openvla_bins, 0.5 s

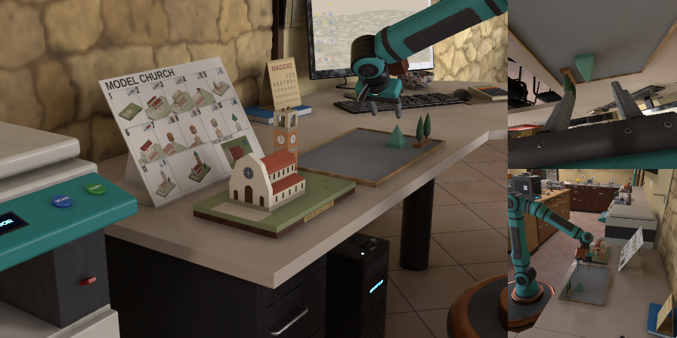R 353 -153 1814, 35 53 77, -86 -15 49, 58. Camera 535, -1 -95 -31

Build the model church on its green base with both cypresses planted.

135 136 137 127 136 132 134
